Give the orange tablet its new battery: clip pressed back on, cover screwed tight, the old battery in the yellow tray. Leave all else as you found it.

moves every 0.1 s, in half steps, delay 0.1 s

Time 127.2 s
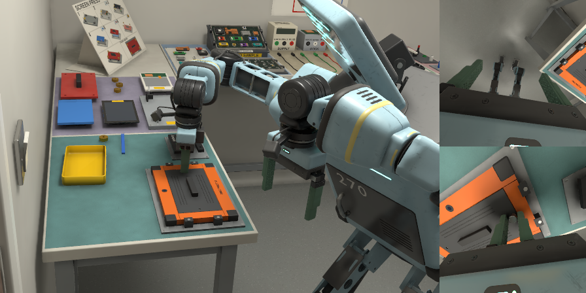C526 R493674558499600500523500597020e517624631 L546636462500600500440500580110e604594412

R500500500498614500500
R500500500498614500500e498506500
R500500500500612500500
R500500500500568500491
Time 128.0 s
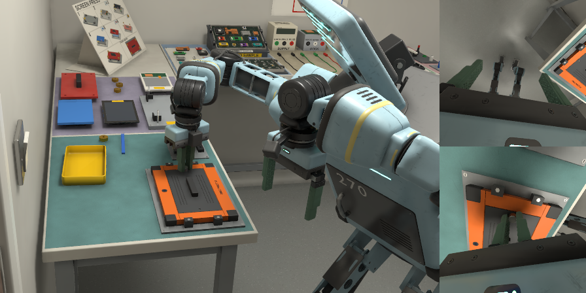C526 R494674558500600500561500580015e517624631 L546636462500600500440500580110e604594412

R500500500500388500504
R500500500500388500500
R500500500500388500500
R500500500502388500500
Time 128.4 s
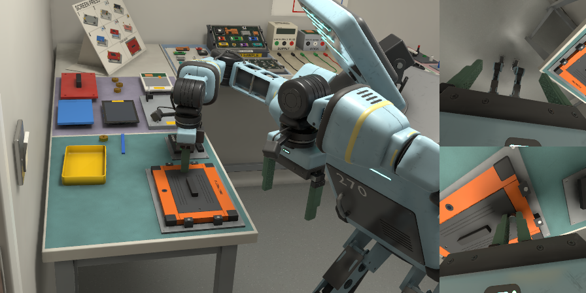C526 R494674558500600500480500598015e517624632 L546636462500600500440500580110e604594412

R500500500502388500500
R500500500500386500500e496506500
R500500500500386500500
R500500500500388500500
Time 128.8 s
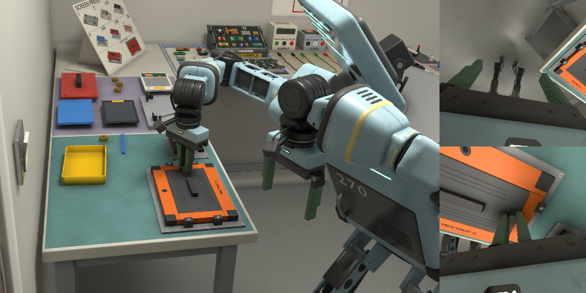C526 R494674558500600500413500548015e517625631 L546636462500600500440500580110e604594412

R500500498500388500500
R500500498500388500500
R500500500500388500500
R500500500500388500500
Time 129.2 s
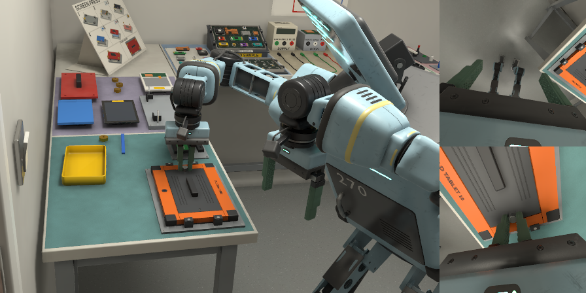C526 R494674558500600500406500466015e517624631 L546636462500600500440500580110e604594412

R500500500500388500500
R500500498500388502500
R500500498500386502500
R500500500500386500500
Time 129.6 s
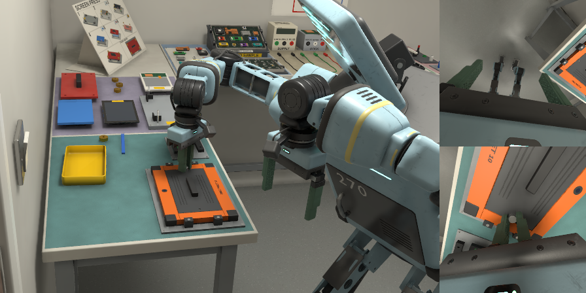C526 R494674558500600500464500407015e517624631 L546636462500600500440500580110e604594412

R500500500500388500500
R500500500500388500500
R500500500500388500500e496504498
R500500498500388500500
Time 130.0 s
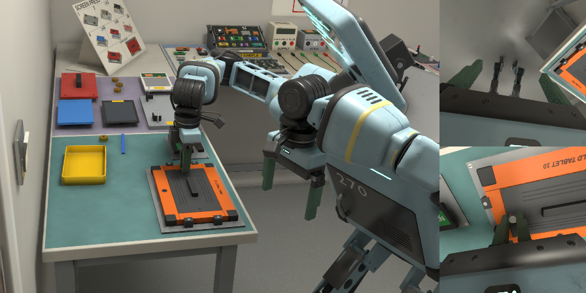C526 R494674558500600500547500412015e517625631 L546636462500600500440500580110e604594412

R500500500500402500500
R500500500500444502500
hold
R500500500500498500500
